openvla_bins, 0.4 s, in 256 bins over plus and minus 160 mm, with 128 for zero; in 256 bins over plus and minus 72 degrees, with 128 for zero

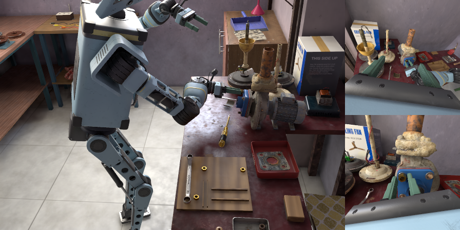R 329 -118 1725, 99 15 -7, -11 26 -96, 27. L 144 -450 1747, 81 55 -22, -52 49 -69, 90. Base. Camera 1773, -6 -83 -55

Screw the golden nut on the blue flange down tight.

128 129 127 81 121 132 33 128 128 128 128 128 128 209 128 128 128
